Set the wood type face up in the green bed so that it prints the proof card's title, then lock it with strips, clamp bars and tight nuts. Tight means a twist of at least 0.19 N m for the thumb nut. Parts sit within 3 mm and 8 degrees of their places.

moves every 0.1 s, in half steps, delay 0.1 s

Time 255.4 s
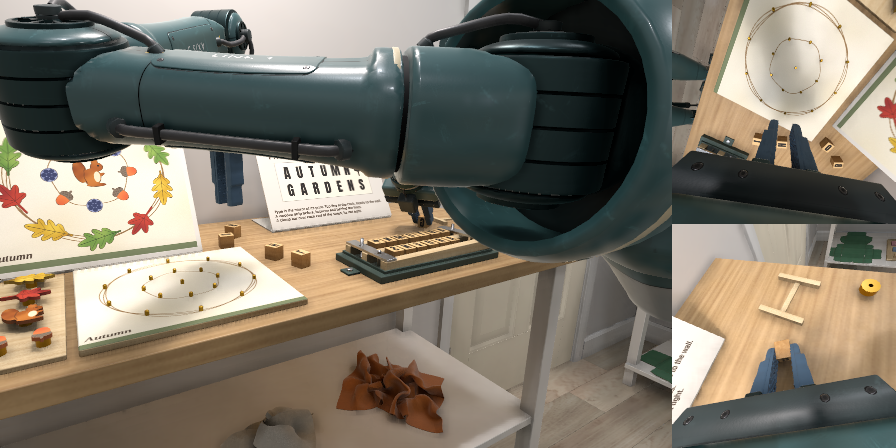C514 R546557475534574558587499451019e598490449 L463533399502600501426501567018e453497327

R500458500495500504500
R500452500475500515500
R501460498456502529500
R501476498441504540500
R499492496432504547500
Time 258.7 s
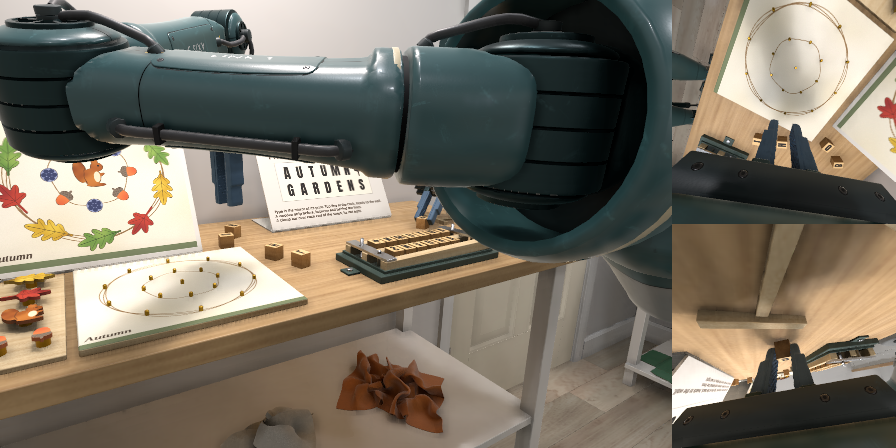C514 R545557473459568440581498442019e623514455 L463533399502600501426501567018e453497327

hold
hold
hold
R500494500
R500474500
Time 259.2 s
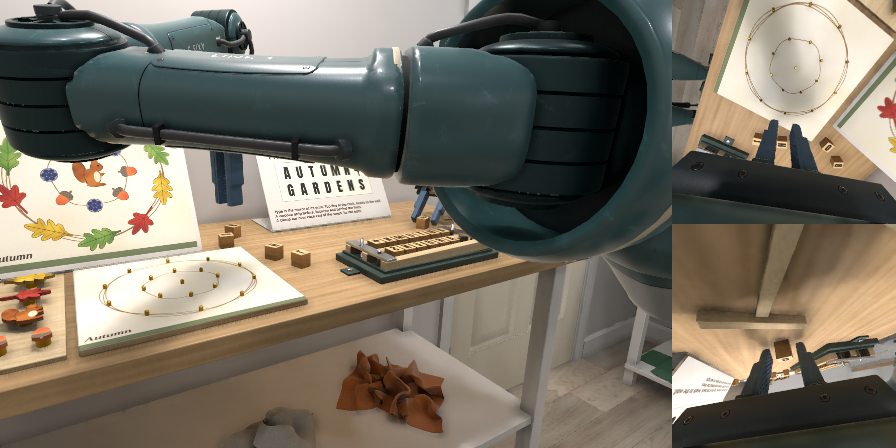C514 R545557473459568440581498442034e623514455 L463533399502600501426501567018e453497327

R500458500500506492500
R499456498501526468500
R499466498502546448503
R499482498504558441500
R500496500508564441500
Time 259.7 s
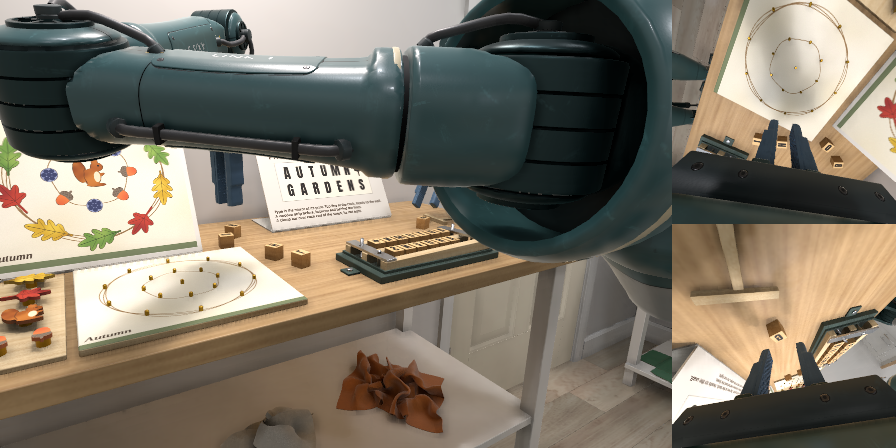C514 R545549473464577447568483429034e625507456 L463533399502600501426501567018e453497327

R500502500511566445500
R500502500512570449500
R499502498515574452500
R500502500519576457500
R500504500522576460500
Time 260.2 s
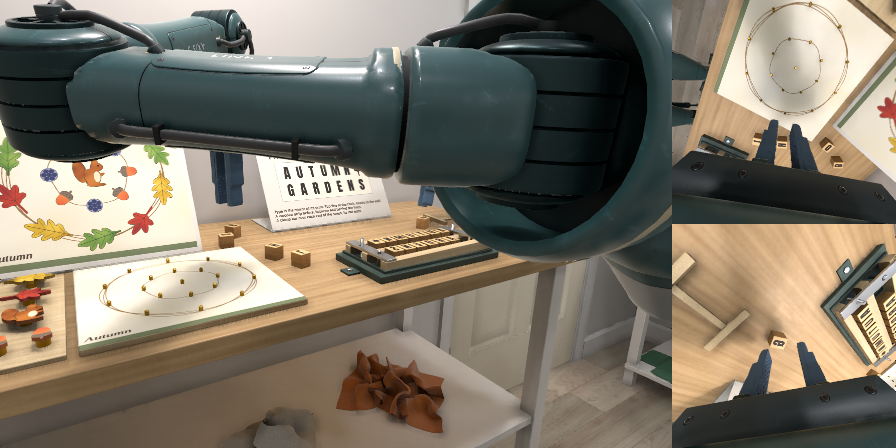C514 R545548473484596476494475403037e624496456 L463533399502600500426501567018e453497327

R500504500524572466500e473456491
R501504502522560475500
R501504502516542485500
R500504500509520493500
hold
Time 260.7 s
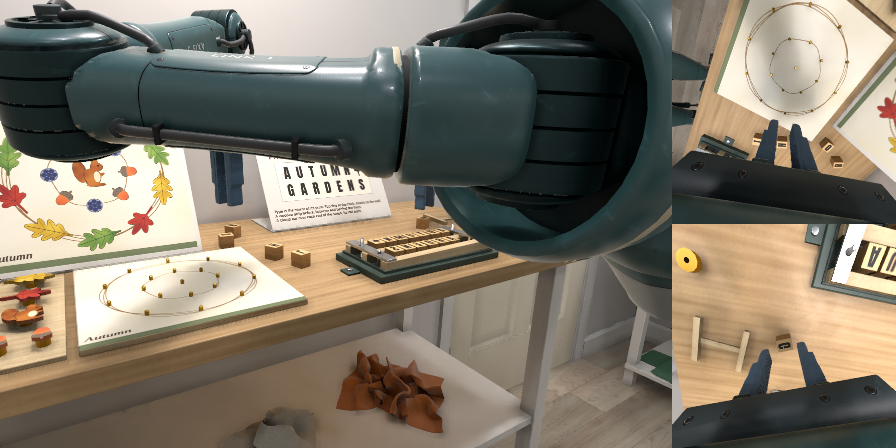C514 R545550473501600498443499418037e618488454 L463533399502600501426501567018e453497327

hold
hold
R498516501
R498532501500498500500
R498532501
R498522501500498500463
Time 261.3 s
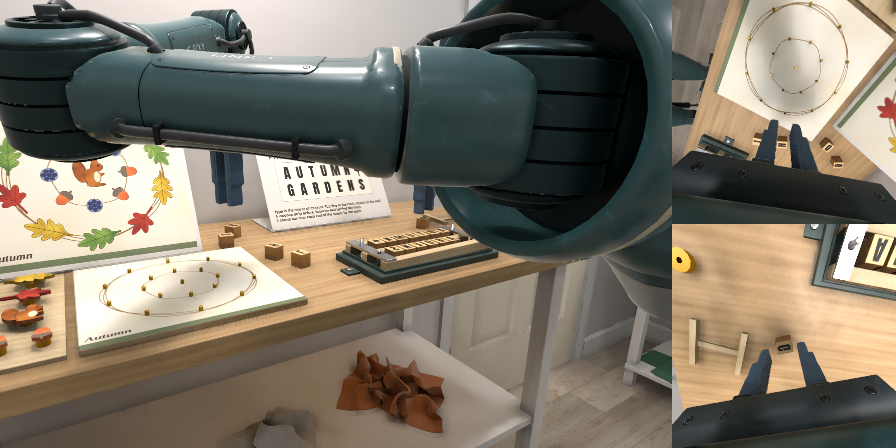C514 R545553473501600499443500418037e617489455 L463533399502600501426501567018e453497327

R500510500500500500500
hold
hold
R500500500
hold
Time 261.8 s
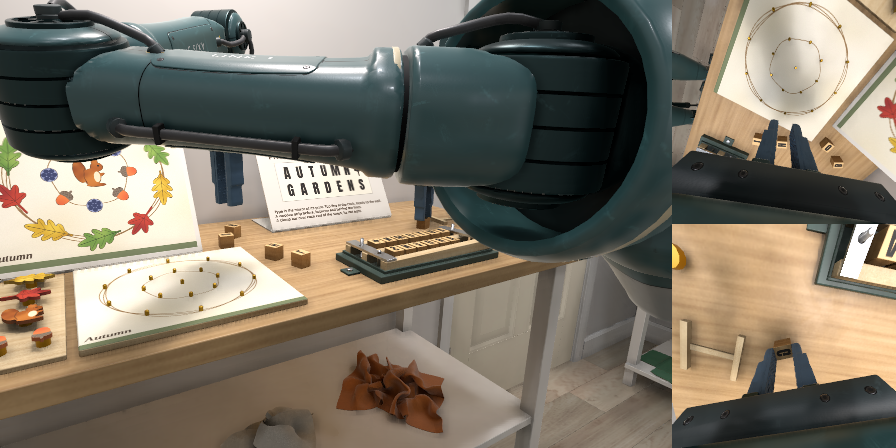C514 R545556473501600499443500418023e617490455 L463533399502600501426501567018e453497327

R500496500
R500478500
R501456496
R505440474
R509440443
R514460411500494500500
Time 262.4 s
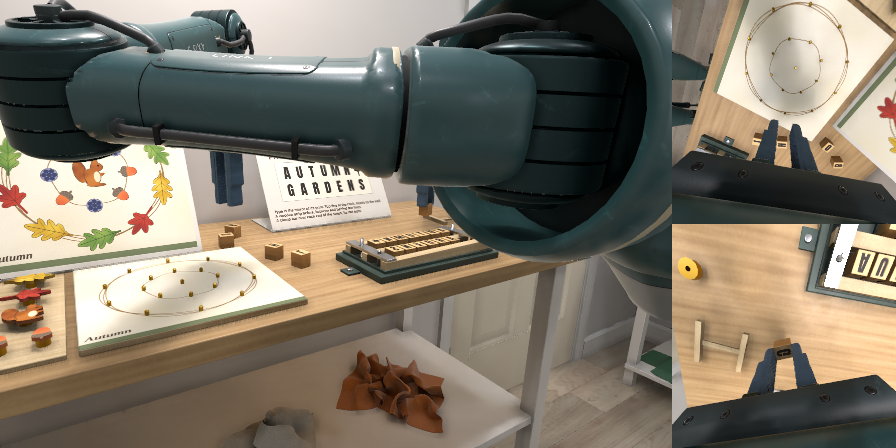C514 R545546470501600499443500418023e618487454 L463533399502600501426501567018e453497327

R518486389498482499500
R519500384498456499500
R516502396498428499500
R514502413498412501500
R513502428498408501500e500500500
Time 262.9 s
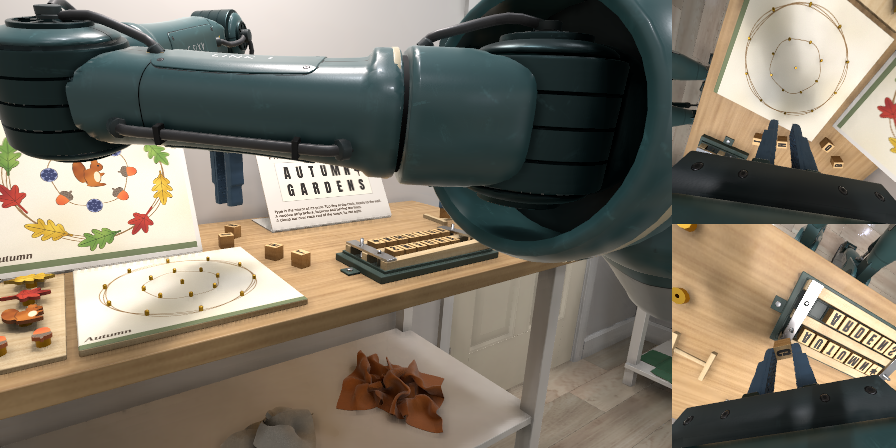C514 R549542445501600499470500405023e624482454 L463533399502600501426501567018e453497327

R510506435498408501500e494502500
R509510437498410501500e490508501
R507516452498432501500e492512502
R504518472498458501500
R502512487500480500500
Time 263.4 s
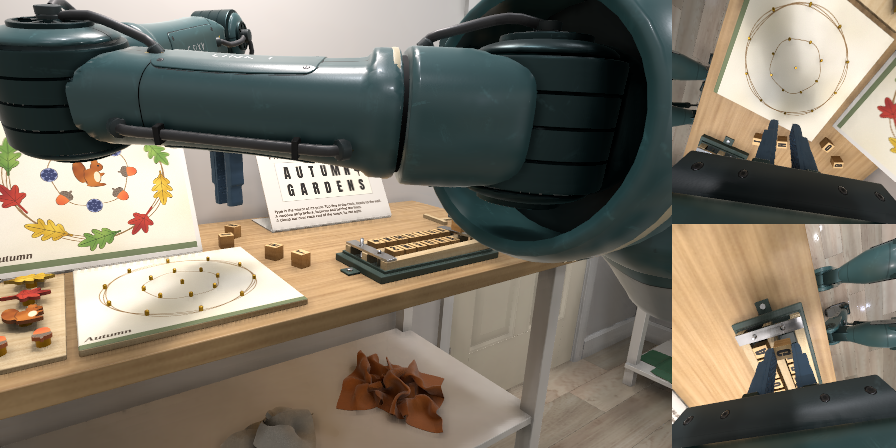C514 R552545427501600499549498413023e622484454 L463533399502600501426501567018e453497327

hold
hold
hold
R498514501490502503500
R499528502485502504500
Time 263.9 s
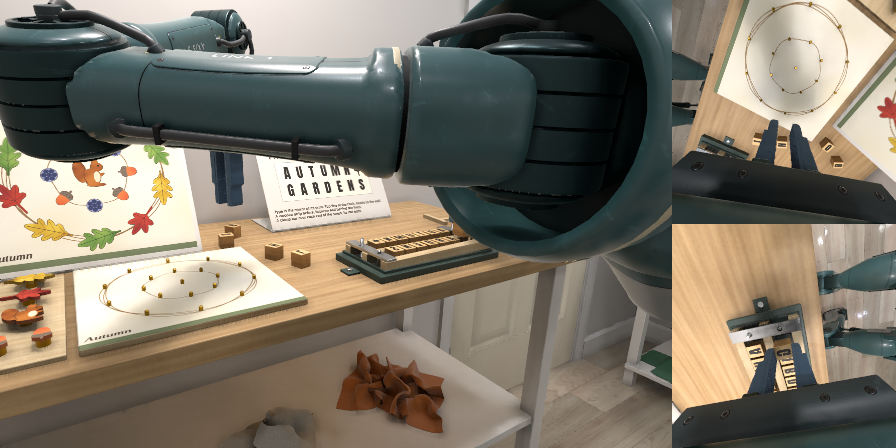C514 R552546426501600498554498416023e622485454 L463533399502600501426501567018e453497327

R501530502488502503500
R500522500
R500512500
R501506504
R502502508
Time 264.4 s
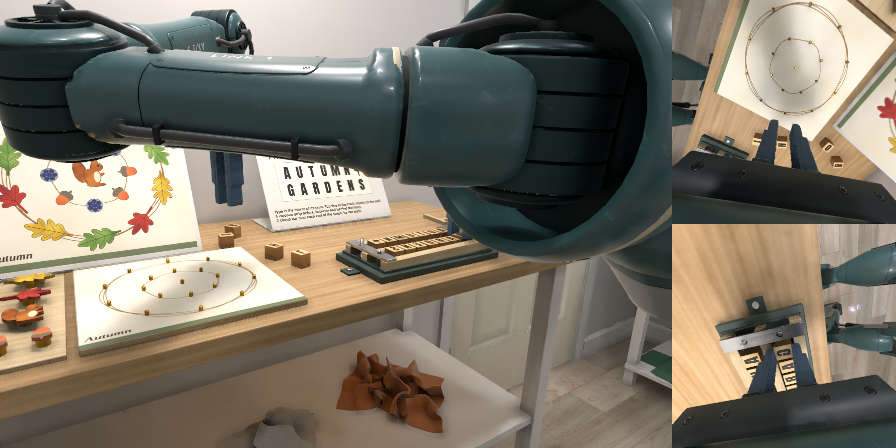C514 R552552426499600491553493415023e624490455 L463533399502600501426501567018e453497327

R501504510502500499500
R502506506510500497500
R500510500517500495500
R500510500
R501508502506500498500
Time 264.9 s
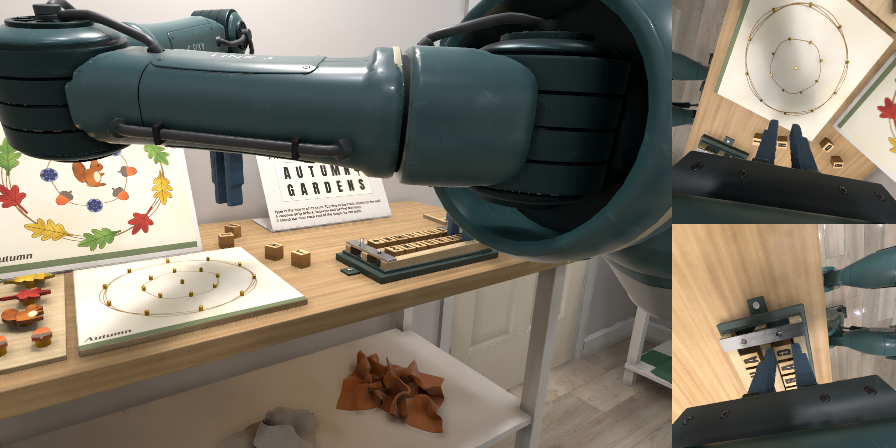C514 R552552426501600498553498415023e622489455 L463533399502600501426501567018e453497327

hold
hold
R500500500500500500500
hold
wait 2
R500500500500500500514
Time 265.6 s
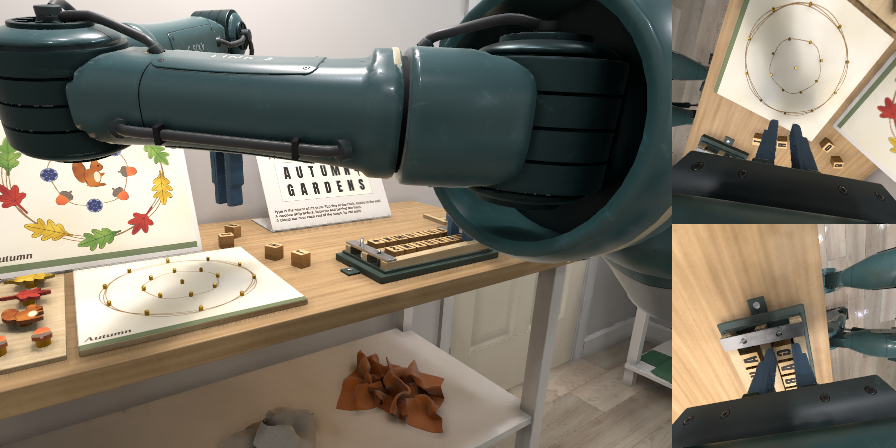C514 R552552426501600498553498415023e622488455 L463533399502600501426501567018e453497327

R500500500500500500509
hold
hold
R500496500
R501484502502500499500
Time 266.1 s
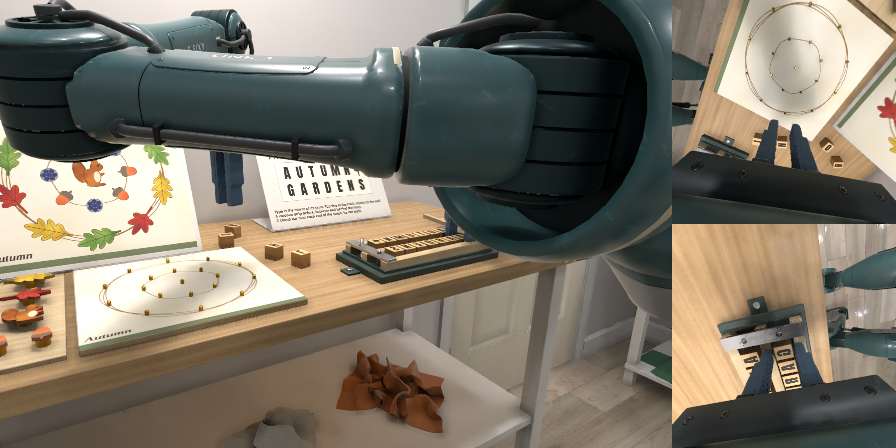C514 R552552426501600498553498415032e622488455 L463533399502600501426501567018e453497327

R501472502
R500468500
R507474509500492500500
R521488529500472500500
R539500555500448500500
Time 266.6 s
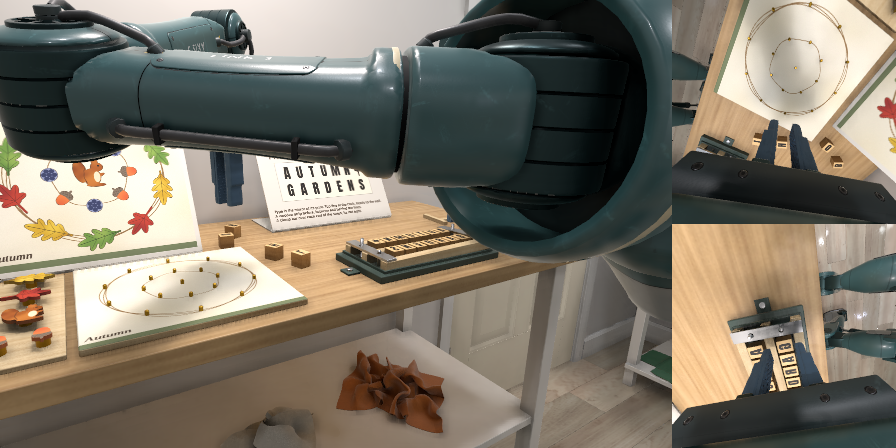C514 R553546427501600499555498417032e623485455 L463533399502600501426501567018e453497327

R558506577500426500500
R567508589500414500500
R568508593500408500500e588518494
R568506593500408500506e576512489
R569506595500408500500
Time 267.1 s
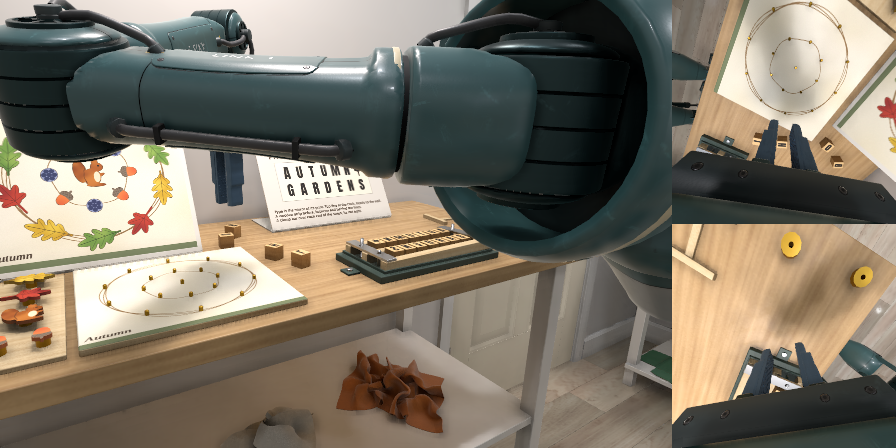C514 R569547449501600499597499475032e642490455 L463533399502600501426501567018e453497327

R568510593500408500500
R565514588500412500500
R554516574502426499500
R535522550502450499500
R518520526500472500500
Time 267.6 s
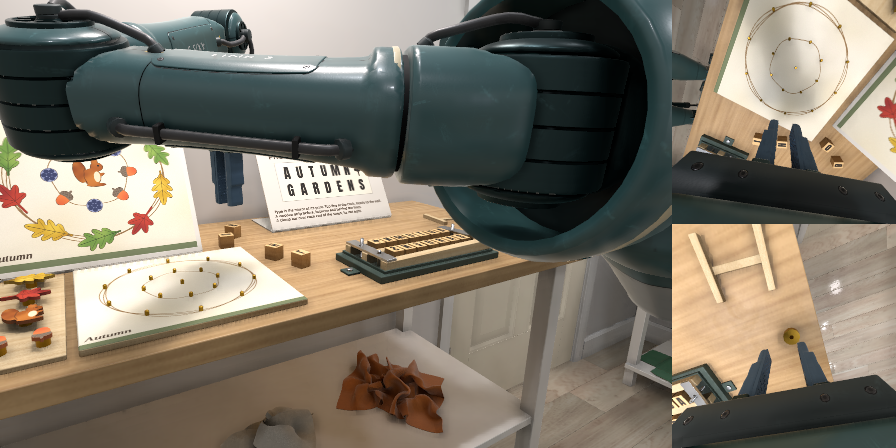C514 R585551471501600499588500547038e657495451 L463533399502600501426501567018e453497327

R507512510
hold
hold
R499514498
R499528498
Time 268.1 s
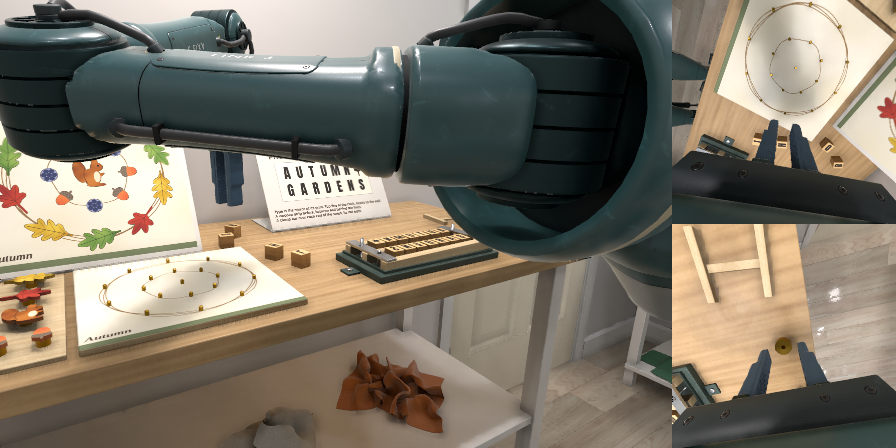C514 R587553473501600499584500554038e658496450 L463533399502600501426501567018e453497327

R499528498
R498518499502500499462
R498510501
R500504500500500500500
hold
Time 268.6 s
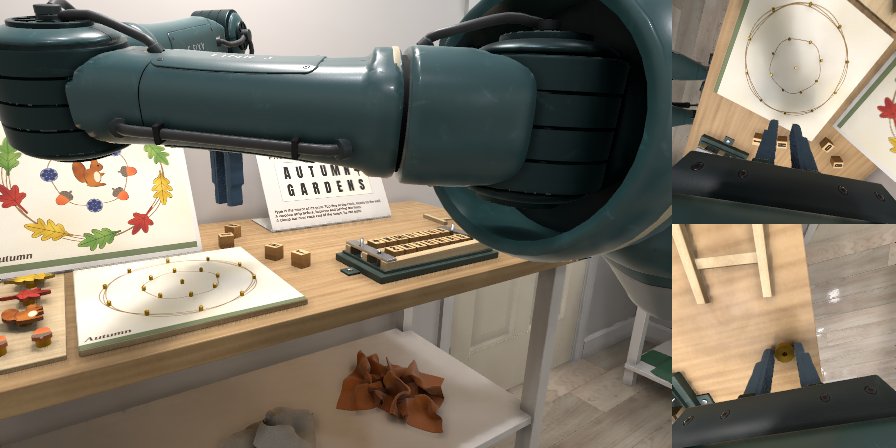C514 R586558473501600500584499554026e658498451 L463533399502600501426501567018e453497327

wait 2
R500496500
R500478500
R497458497500498500500e499476498
R477448478500490500500e485476504
R454448455500480500500e465476510
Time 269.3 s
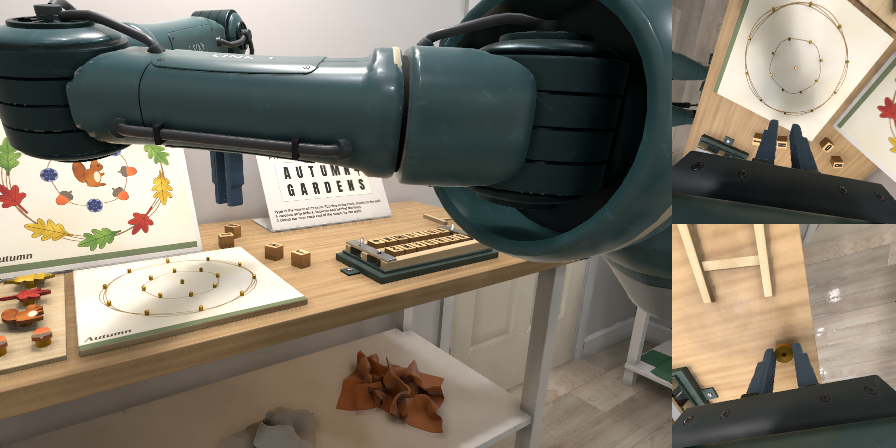C514 R586555473501600499584500554025e658496450 L463533399502600500426501567018e453498327

R433466434500470500500
R420484423500466500500
R414492419500464500500
R414494417498462501500
R419496421498464501500
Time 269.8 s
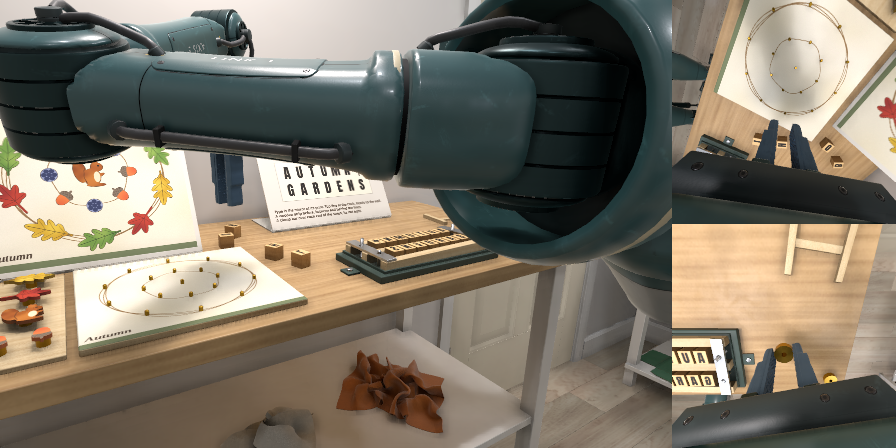C514 R569546456501600500567499574025e644492454 L463533399502600500426501567018e453498327

R428498431500468500500
R446502451500476500500e444492501
R466504470500486500500
R485502485499494502500
hold
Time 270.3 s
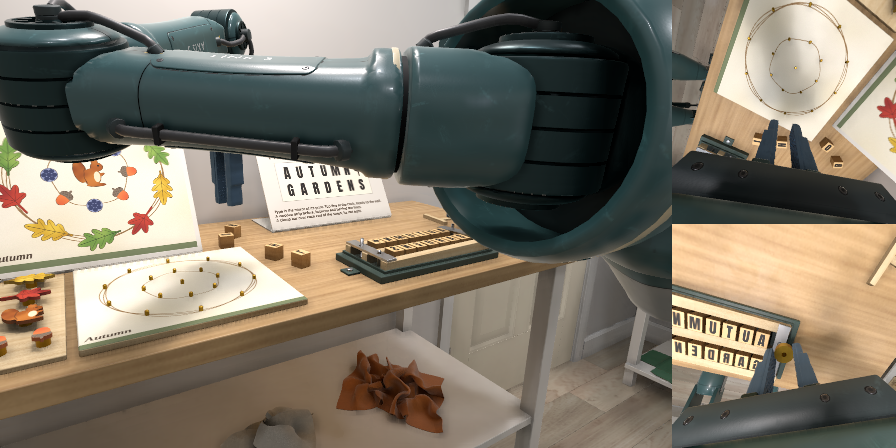C514 R553546441502600500547500588025e626490456 L463533399502600501426501567018e453497327

R500500500
hold
R500500500499500498500
R501502502492500494500
R499506502485500492500
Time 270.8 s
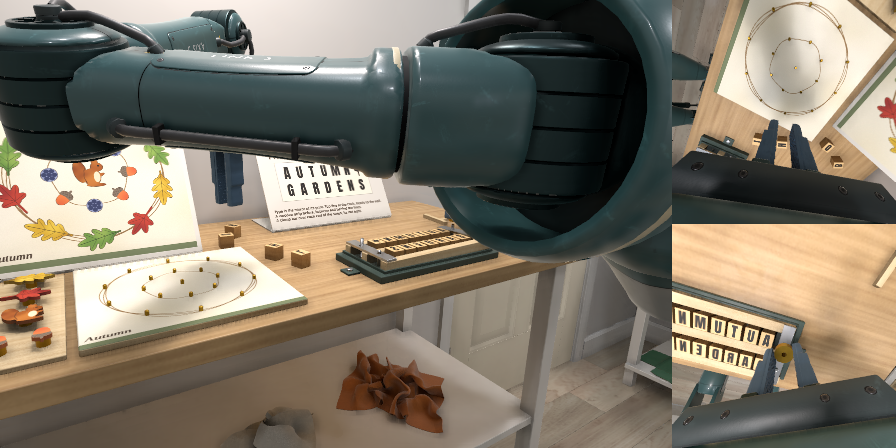C514 R552546440501600499546501589025e625490456 L463533399502600501426501567018e453497327

R497508503486500494500
R499506502493500496500
R502504499
R503502495
R503502495
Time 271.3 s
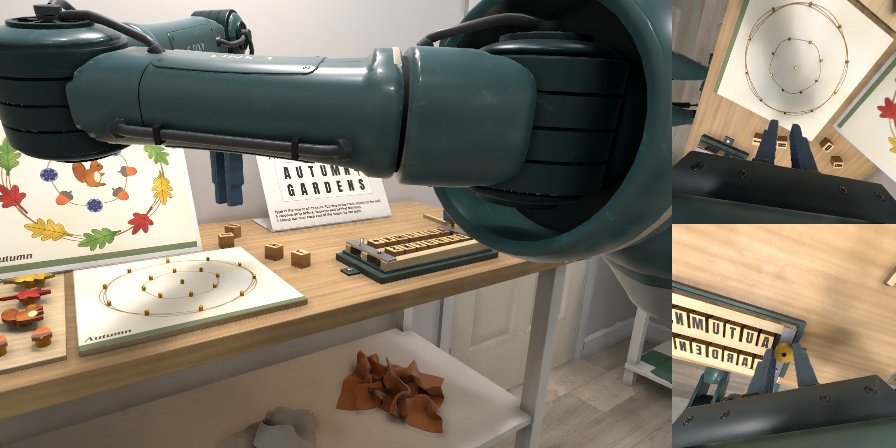C514 R552547440506599490546506588025e623492456 L463533399502600501426501567018e453497327

R503502497
R502504499510500505500
R500506500517500510500
R498502501513500509500
hold
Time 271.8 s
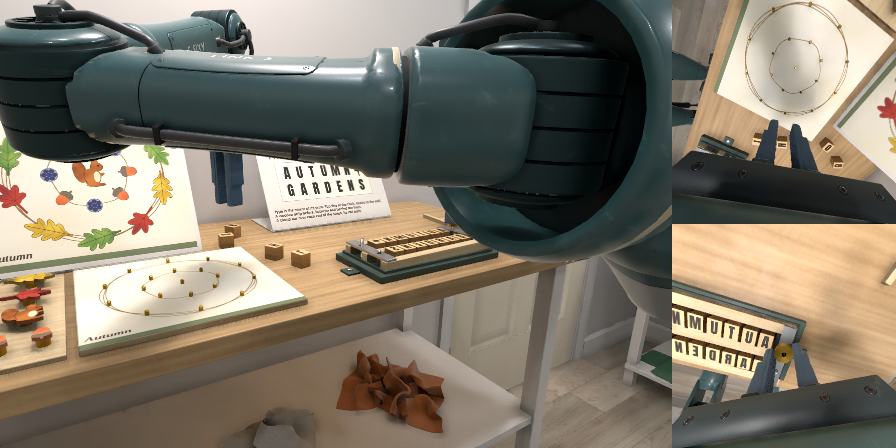C514 R552548440502600497546502589025e625492456 L463533399502600501426501567018e453497327

hold
R500500500
hold
R500506500
R500510500
hold
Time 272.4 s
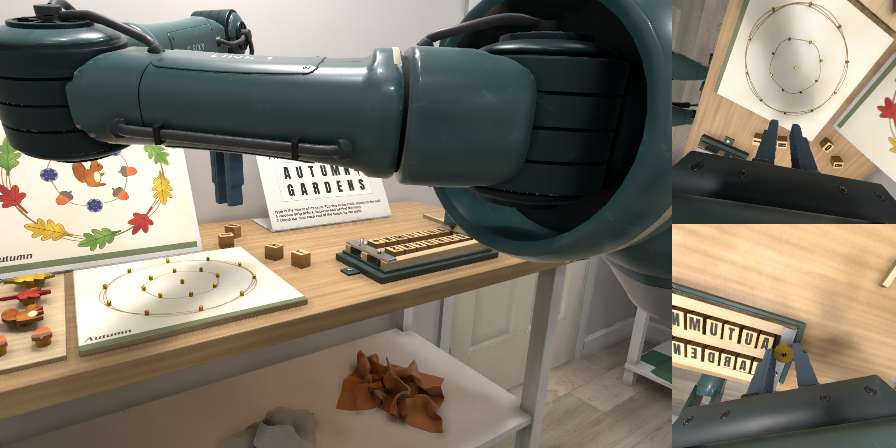C514 R552549440500600499546501589025e626492456 L463533399502600501426501567018e453497327

R501504502500508500500
R501504502500546500500
R501504502500588500500
R501504502500610500500e499488498
R500504500499614498500
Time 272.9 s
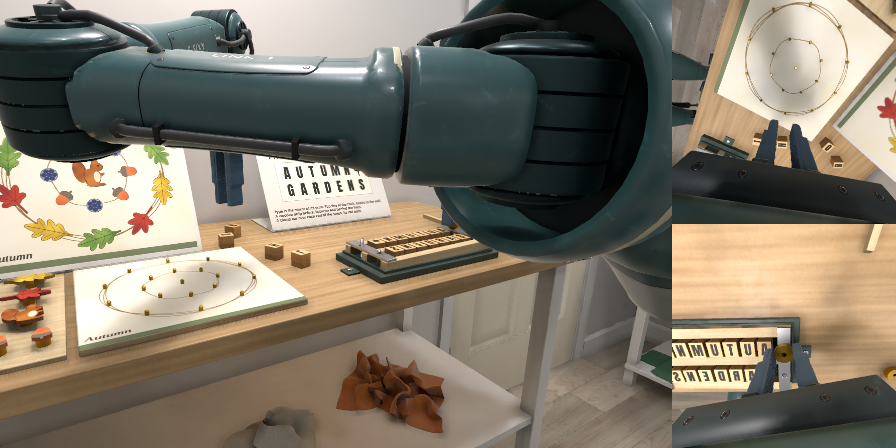C514 R552549440500600499578501563025e626492456 L463533399502600501426501567018e453497327

R500504500499616498500
R498504501499616498500
R498504501499616498500
R498504501499616498500e499486498
R498504501500616500500
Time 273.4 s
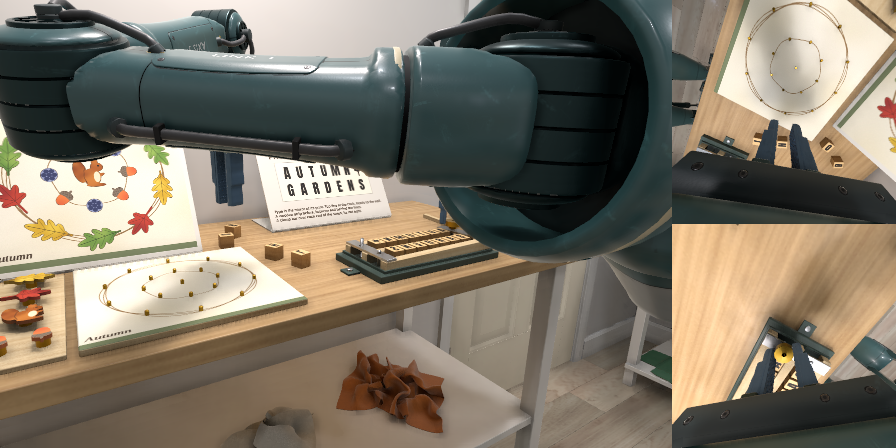C514 R552549440501600498596499474025e626490456 L463533399502600501426501567018e453497327

R498502501500614500500
R498502501499614498500
R498502501499616498500
R498502501499616498500
R496502501500616500500e499488498
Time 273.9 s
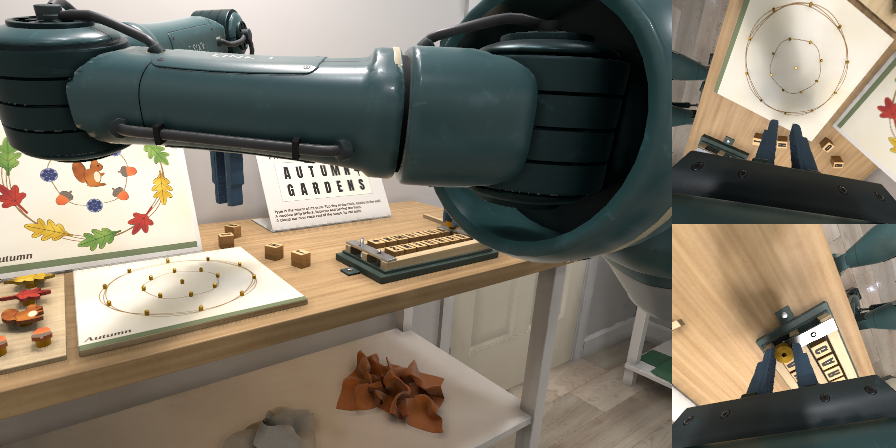C514 R552549440501600499516498401025e626487455 L463533399502600501426501567018e453497327

R496502501500616500500
R496502501500616500500
R496502501500616500500
R497502503500616500500e499484496
R497502503500616500500
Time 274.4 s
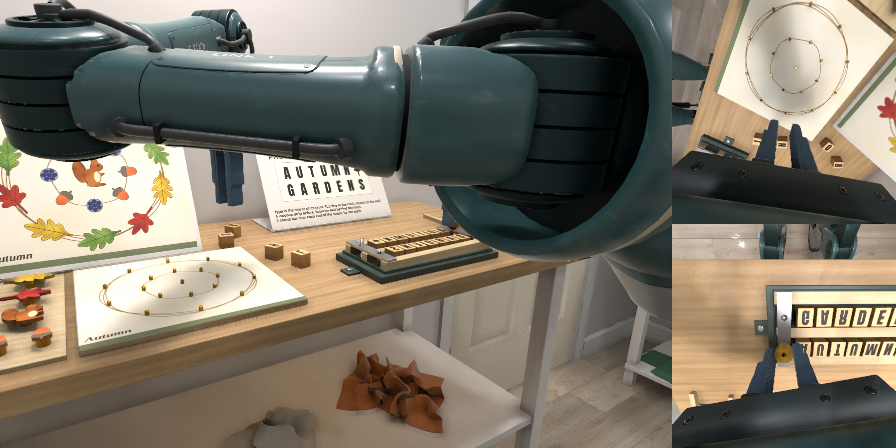C514 R552550440500600499423499437025e626485455 L463533399502600501426501567018e453497327

R497502503500616500500
R497502503500616500500
R497502503500616500500e496482495
R499502502500614500500
R499502502500612500500
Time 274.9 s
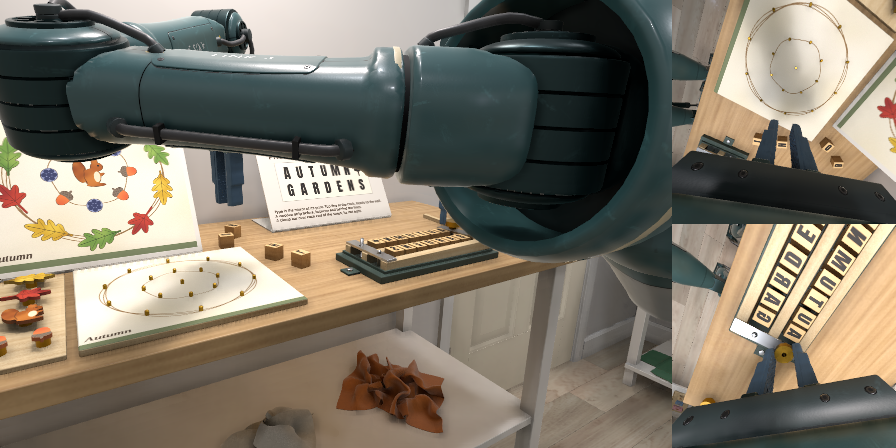C514 R552550440500600499403500525025e625481454 L463533399502600501426501567018e453497327

R499502502499604498500
R499502502499590498500
R499502502499556498500
hold
R499502502500504500500
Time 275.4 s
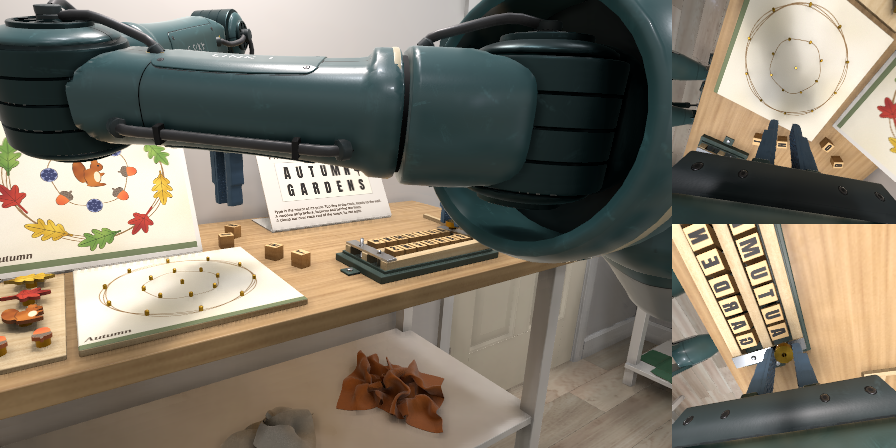C514 R552550440500600499452501588025e625478453 L463533399502600501426501567018e453497327

hold
R500500500
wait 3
R500500500500500500514
R500500500500500500509
hold
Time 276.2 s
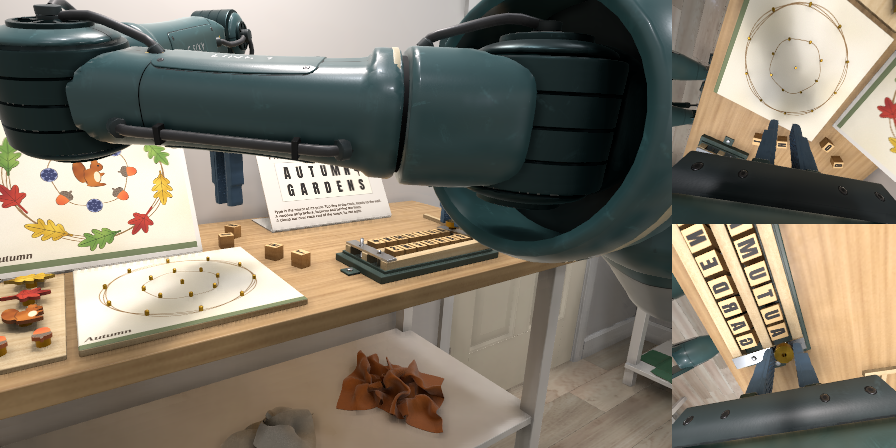C514 R552550440500600499453501589031e625478453 L463533399502600501426501567018e453497327

hold
R500500500500496500500
R500500500500464500500
R501500502500424500500
R501500502500400500500
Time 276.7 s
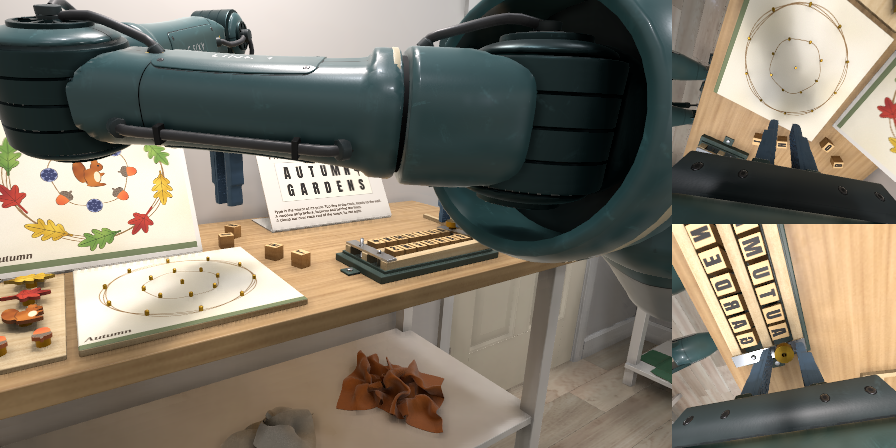C514 R552550440500600499445501583034e625478453 L463533399502600501426501567018e453497327

R500500500500394500500
R499500498501392502500
R500500500501392502500e505508503
R500500500501392502500
R500500500500394500500
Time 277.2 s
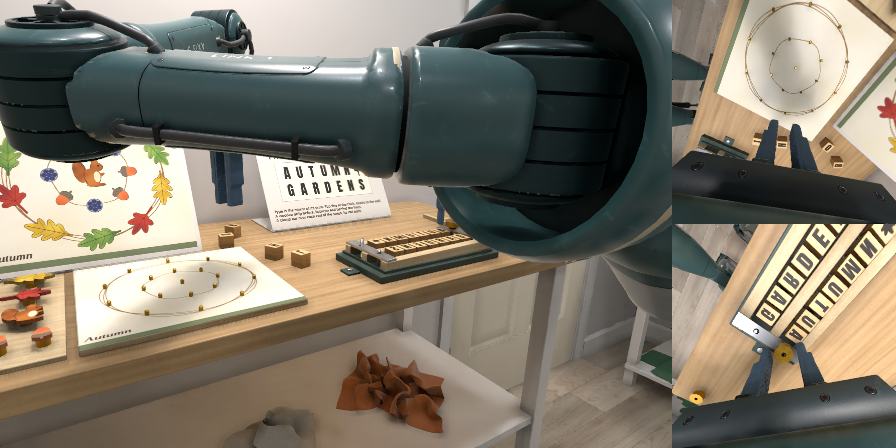C514 R552550440500600499400500504034e626482454 L463533399502600501426501567018e453497327

R500500500500394500500
R500500500500392500500
R501500502501392502500
R501500502501392502500e498506501
R500500500501392502500
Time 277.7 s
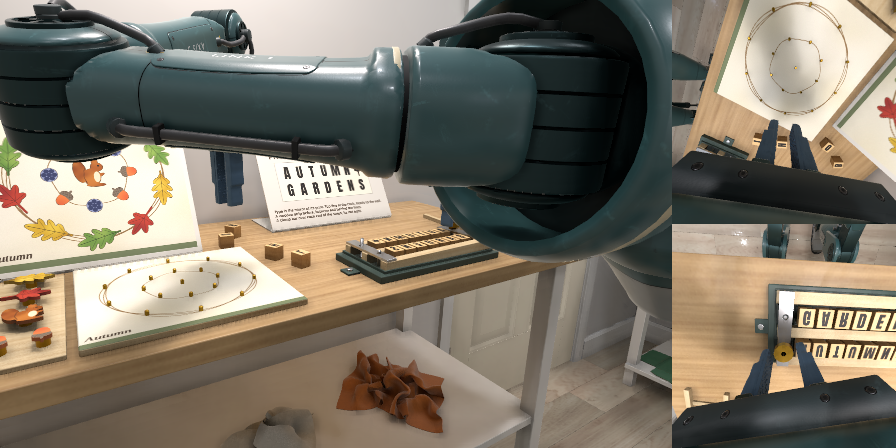C514 R552549440500600498441499419034e626486455 L463533399502600501426501567018e453497327

R499500498500392500500
R500500500500392500500
R500500500500392500500
R500500500501394502500e502506501
R500500500501394502500
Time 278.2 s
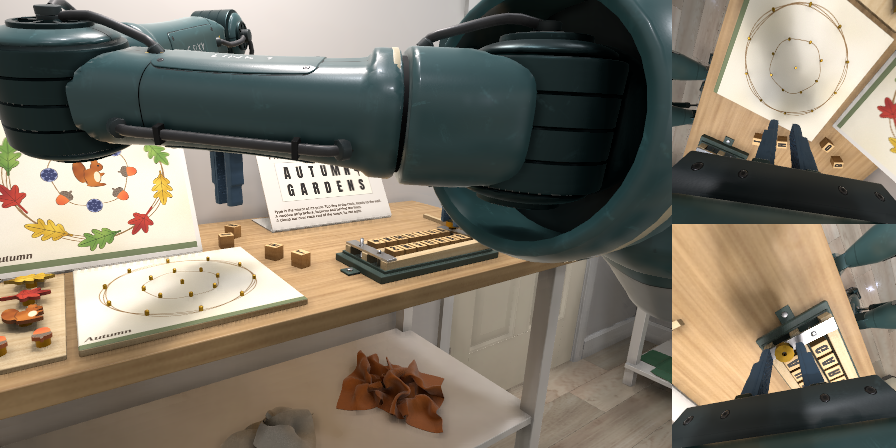C514 R552549440501600498535498406034e626488455 L463533399502600501426501567018e453497327

R500500500500392500500
R500502500500392500500
R500500500500392500500
R500500500500392500500e500500500
R500500500500392500500
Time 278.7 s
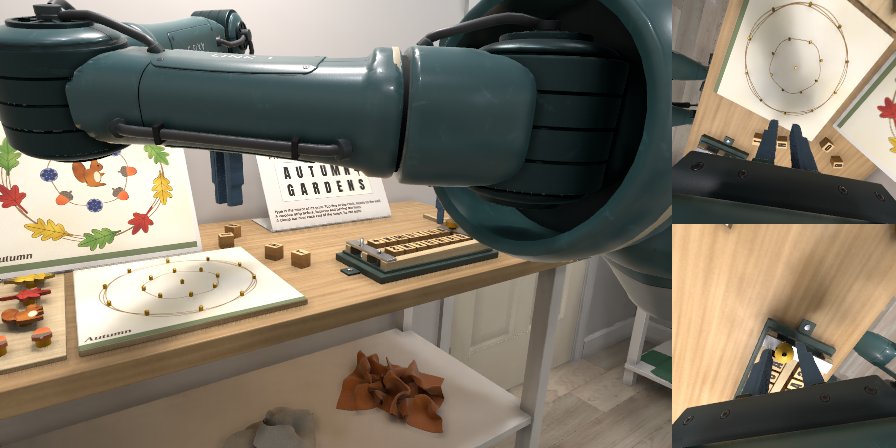C514 R552549440501600499597499477034e626491456 L463533399502600501426501567018e453497327

R500500500501394502500
R500500500501394502500
R500500500500392500500
R500500500500392500500
R500500500500396500500e500500500
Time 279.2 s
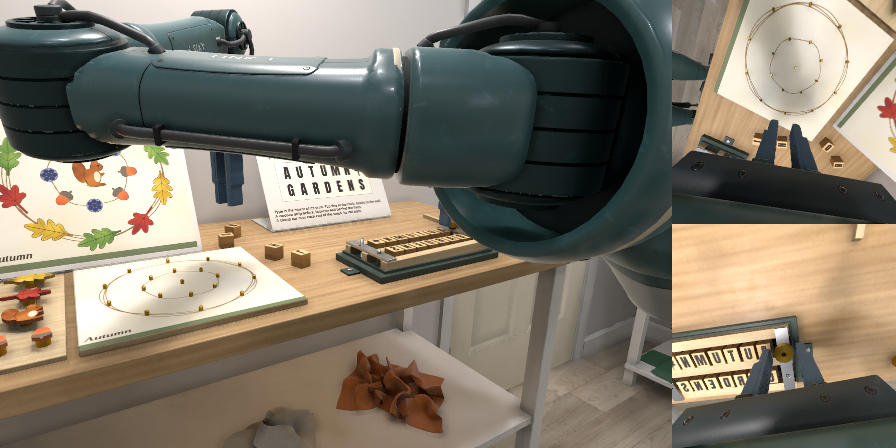C514 R552549440500600499573500568034e626492456 L463533399502600501426501567018e453498327

R500500500500428500500
R500500500500470500500
R500500500500494500500
R500500500500500500466
hold
